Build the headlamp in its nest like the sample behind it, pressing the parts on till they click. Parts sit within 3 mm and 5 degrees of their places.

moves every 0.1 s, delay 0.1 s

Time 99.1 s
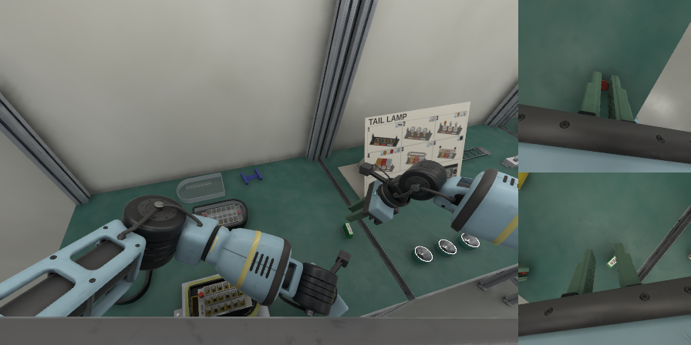C546 R568637340463591520547500588027e633572269 L547659294535591520551499414011e456585300 E500546

L483474500500502500500
L471477500500504500500
L460481501500507500500
L454488501499509500500e453482509
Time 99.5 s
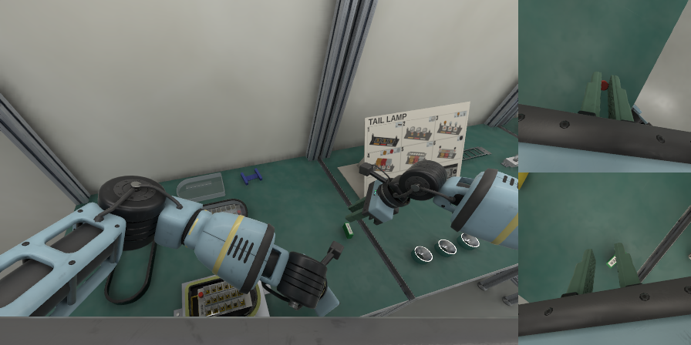C546 R568637340463591520547500588027e633572269 L537650294536591519547500412011e448579304 E500546

L451493501499509500500e451481506
L451496500500509500500e451483502
L451498500500509500500e451484497
L452500501499508500500e453485494
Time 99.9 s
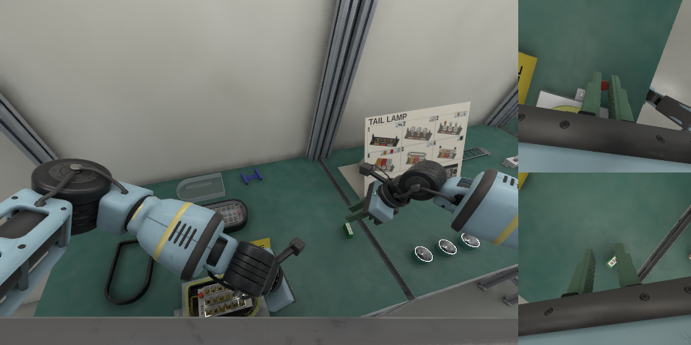C546 R568637340463591520547500588027e633572269 L513647294539591513533499405011e421570306 E500546

L455503501499507500500e457486491
L462506500500505501500e466490491
L473505501500503501500
L484505500500502500500
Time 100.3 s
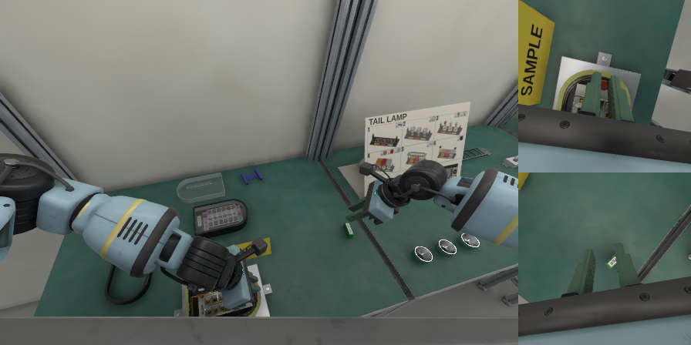C546 R568637340463591520547500588027e633572269 L497648294540591509525499403011e406565302 E500546

L494502500500501500500
hold
hold
hold
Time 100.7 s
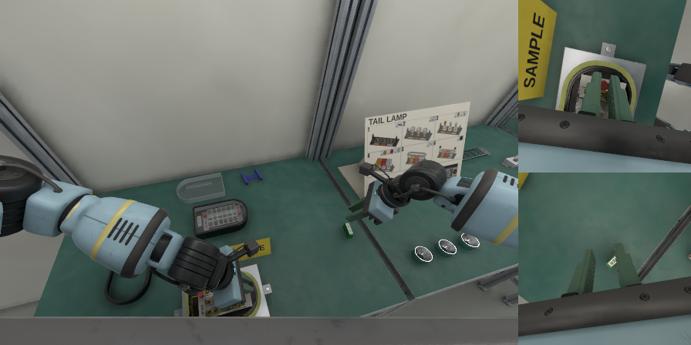C546 R568637340463591520547500588027e633572269 L495649294540591509524499403011e405565301 E500546

L499507499
L499513498499499501500
L499514498
L500512499500499500500
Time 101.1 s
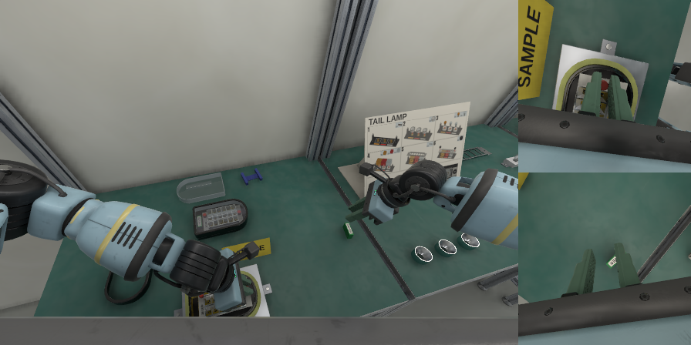C546 R568637340463591520547500588027e633572269 L495653294539592508525498403011e405568301 E500546

L500507500
hold
hold
L499507500
L499511500
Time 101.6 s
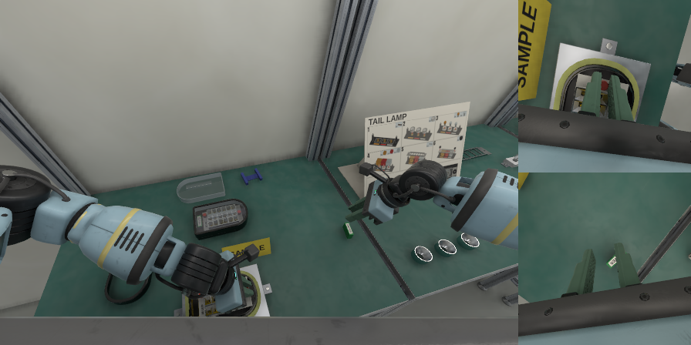C546 R568637340463591520547500588027e633572269 L495654294540591509525498403011e405569300 E500546

L499514500
L499517500
hold
L499515500
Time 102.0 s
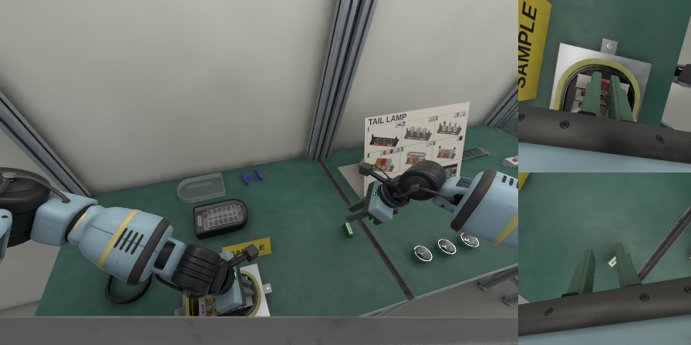C545 R568637340463591520547500588027e633573269 L496655294541591509525499403011e405570300 E500546

L499508500e505501503
L499502500e504496503
L499500500
hold
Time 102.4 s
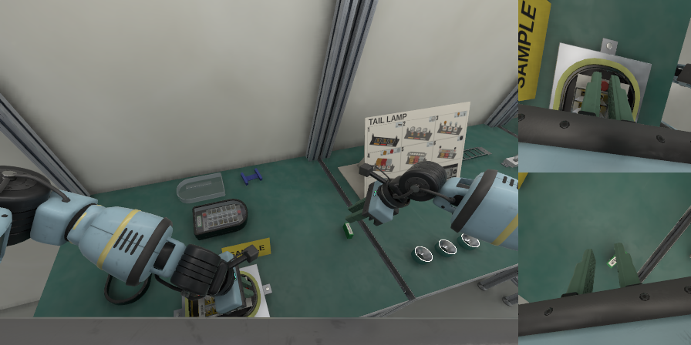C546 R568637340463591520547500588027e633572269 L495654293540591509525498403011e405569300 E500546

hold
hold
L500500500500500500510
L500500500500500500509
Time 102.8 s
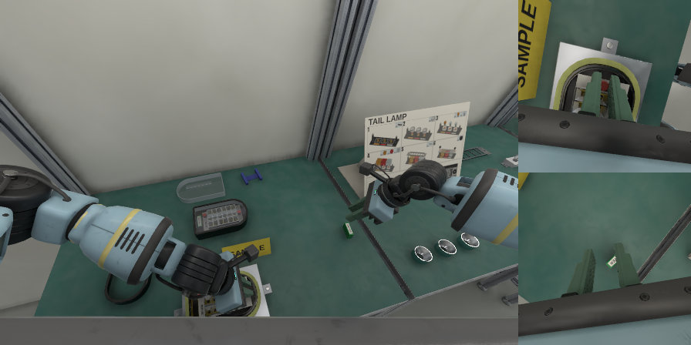C546 R568637340463591520547500588027e633572269 L495654294540591509526498403011e405569300 E500546

hold
hold
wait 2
R501503500499508500500 L500489499
R502505500498517500503 L499477501
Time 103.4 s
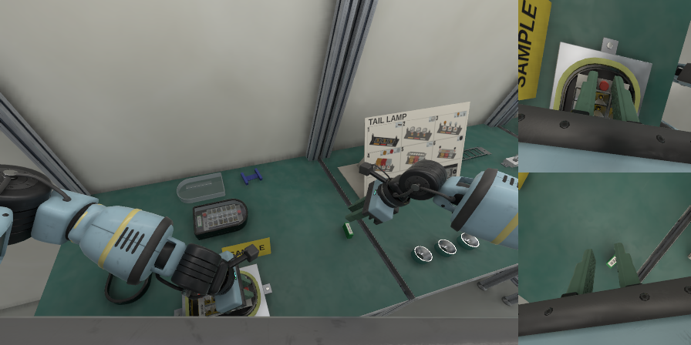C546 R568637340463591520548500588027e633573269 L495654294540591509526498403020e405568300 E500546

R504506499497524499500 L493472508
R505508499496530499500 L486473515e486470500
R505509499496534499500e499503501 L478476524500499500500e480467496
R506509498496535498500 L471481531500498500500e476469490
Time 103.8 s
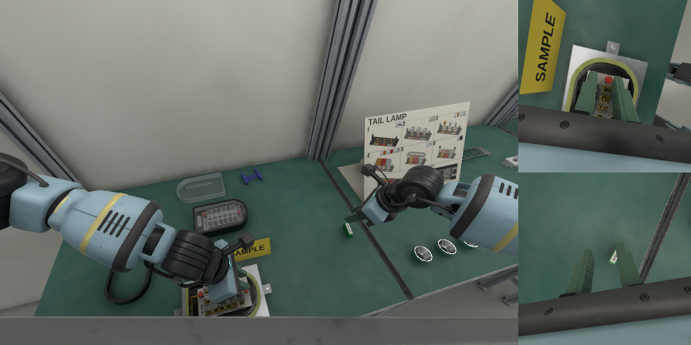C546 R570640340474592528578503562030e633574268 L491642298540591509526499403020e398556300 E500546

R506508498496534497500 L468486535e476473487
R505510497496532497503 L467490536501498500500e478477487
R505511498497525498500 L467494536e480484487
R504509498498517498500 L467495536500498499500e479496484
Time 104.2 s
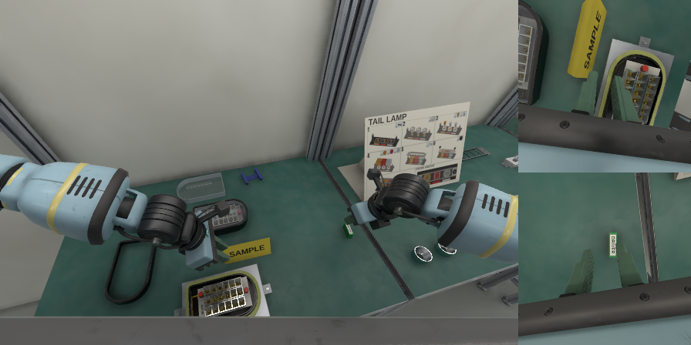C546 R572644339493595532598501518033e630577270 L477636314540591511529499404020e389546294 E500546

R503506499499509499500 L466497536500498499500e481501484
L466500535e486500488
L469501534501499500500e491501492
L472503531501498500500e494503495
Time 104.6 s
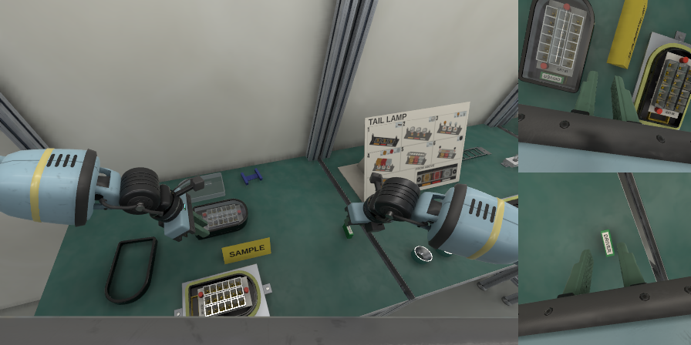C546 R573646339498595531600500507033e629579271 L462636330540591513531499405020e382547289 E500546

L478505524
L485505516
L492503508
hold
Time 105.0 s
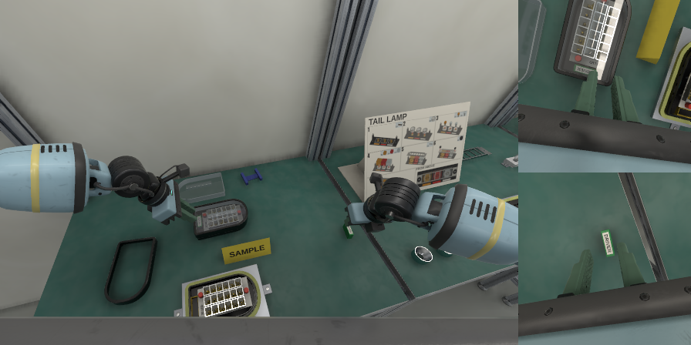C546 R573646338498595531600500507033e629578270 L454637338540591514532500405020e381548288 E500546

hold
hold
R500500500500508499500
R501500501500517499500
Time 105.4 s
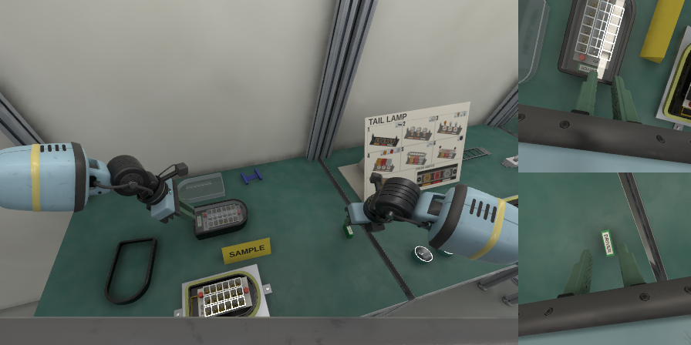C546 R573646339500595531600500503033e629579271 L453637339540591514533500405020e381548287 E500546

R501501502500525499500
R502501502500531498511
R502500501500534498500
R502500501501535498516
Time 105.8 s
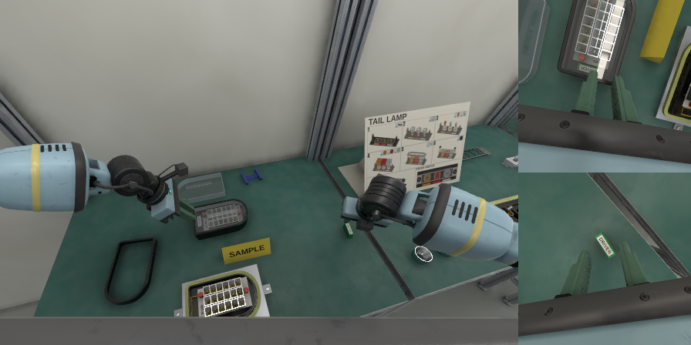C546 R574646339515595528592497460044e623584275 L454637339540591514533500405020e381548287 E500546

R502500501502535497500
R501500501502535497509
R501500501502536498500e481509513
R501501500502535498500
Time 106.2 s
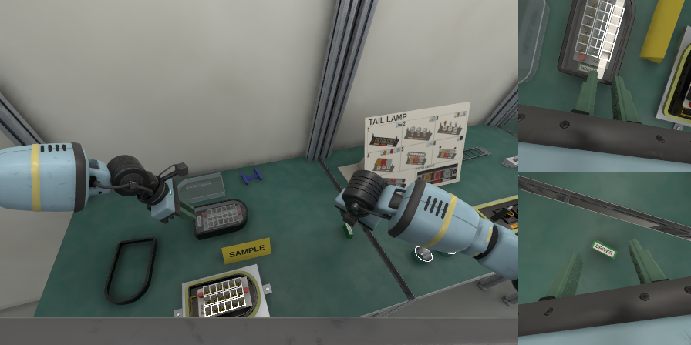C546 R575646340530593520564496423062e617588278 L454637339540591514533500405020e381548288 E500546

R501500500503534498500e485499514
R500500500503531498500e488490516
R500500501502525498500
R500502500502518499500
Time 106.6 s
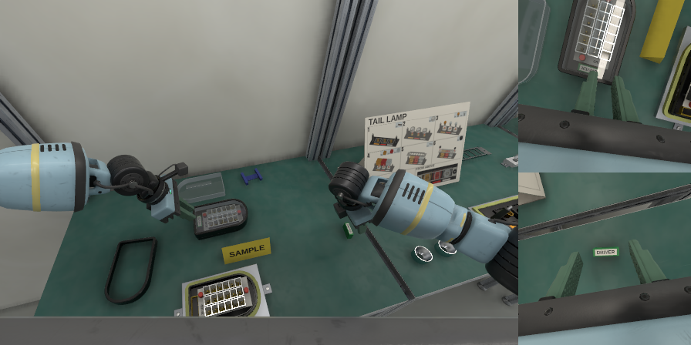C546 R575646340540592507520499402062e610588285 L454637339540591514533500405020e381548288 E500546

R500501500501509500500
hold
hold
hold
R499509500
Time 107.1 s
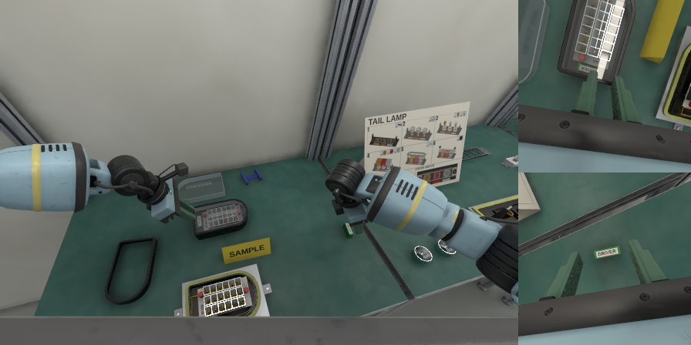C546 R575646340540591503508500400062e608588286 L454637339540591514533500405020e381548288 E500546

R499517501500499500500
R499521500 L500500500
R500520500
R500519501
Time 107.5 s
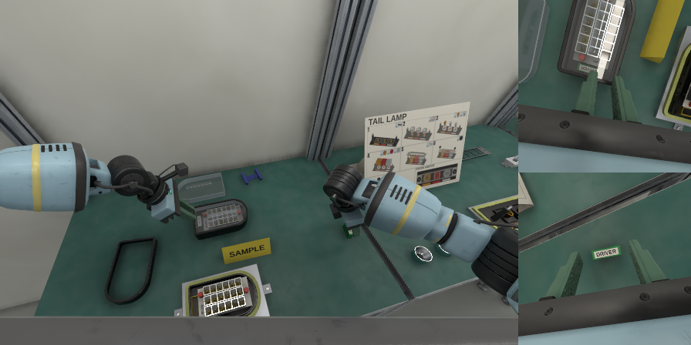C546 R574652340540591503509500400062e606590286 L454637339540591514533500405020e381548288 E500546

R500516500
R500509500
R500503500
hold
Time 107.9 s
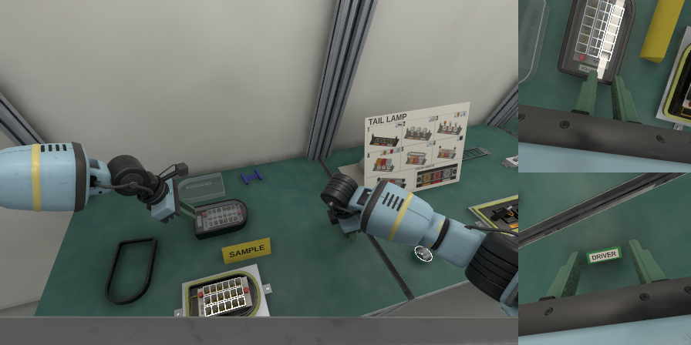C546 R575659340540591503509500400062e605593285 L454637339540591514533500405020e381548288 E500546

hold
R500500500500500500460
R500500500500500500460
R500500500500500500460
R500500500500500500460
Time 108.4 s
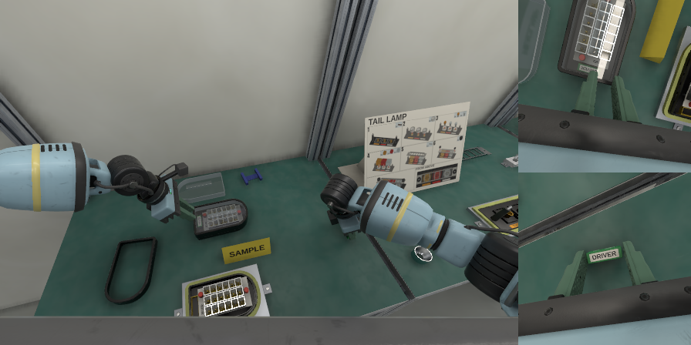C546 R574659340540591503509500400043e604593285 L453637339540591514533500405020e381548288 E500546

R500500500500500500490
R500500500500500500490
R501493500500500500490
R501482500e506491503
R493476497500495500500e507489504
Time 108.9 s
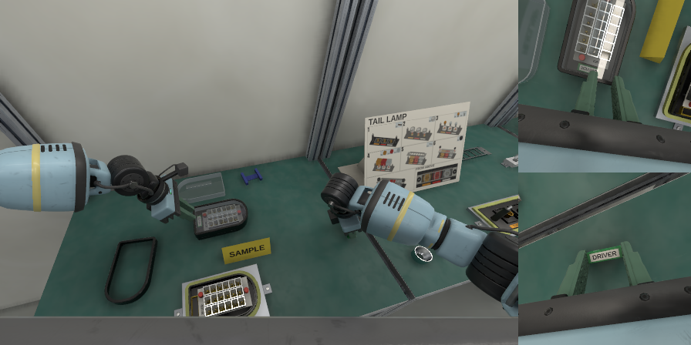C546 R575657340540591504509500400043e605593285 L454637339540591514533500405020e381548288 E500546

R480479491500486500500
R470484488500477499500
R465488486500470499500
R462492485500467500500
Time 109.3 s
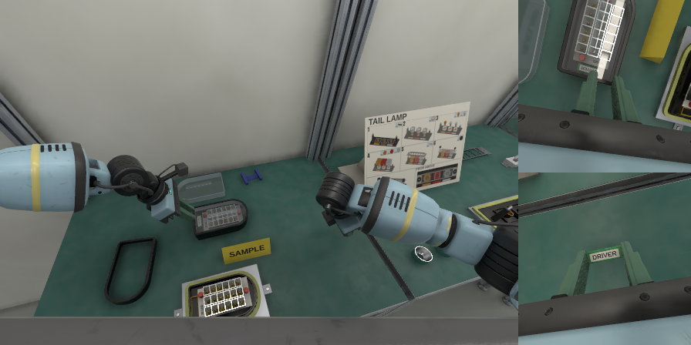C546 R565648336539591514534500406043e607589286 L454637339540591514533500405020e381548288 E500546

R463494486500466500500
R463495486500466500500
R463496485500466500500
R462497484500466500500
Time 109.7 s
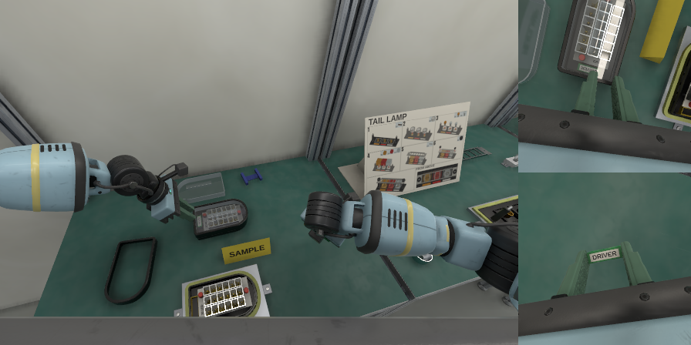C546 R547646329525591533580500440043e606588288 L454637339540591514533500405020e381548287 E500546

R462497484499465500500
R462498484499465500500e494494508
R463498484500466500500e493493508
R463498484500466500500e492495508
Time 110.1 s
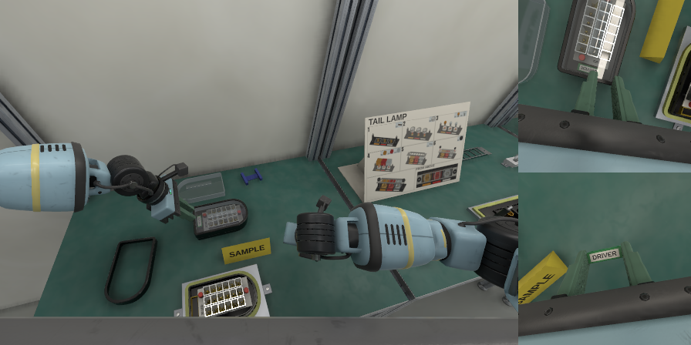C546 R530645322505591540599499489043e603586291 L454637339540591514533500405020e381548287 E500546

R462499483500466500500e491495508
R462500482500466500500
R462498482500466500500
R462499480499466500500
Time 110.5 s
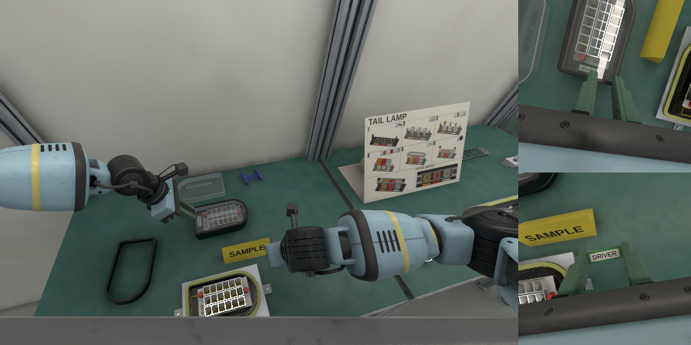C546 R514644315485591538592499540043e598584295 L454637339540591514533500405020e381548288 E500546

R462500480499466500500
R462500480500465500500e481491513
R462500480500466500500e478489514
R462500479499466500500e475489513
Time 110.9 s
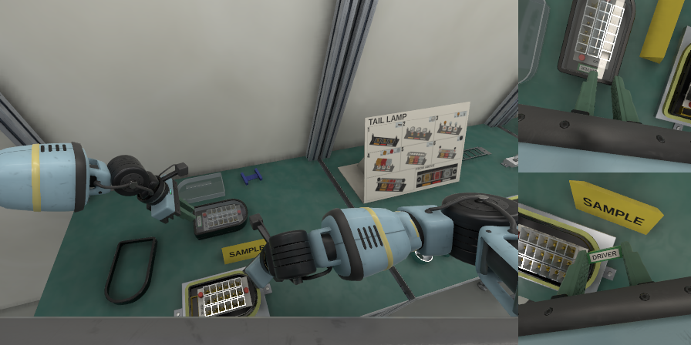C546 R499644307470592527565499576043e592582298 L454637339540591514533500405020e381548288 E500546

R461500478499466500500e471490513
R461501477500466500500e467490512
R460502476500465500500e463490511
R459502477500467500500e459491508
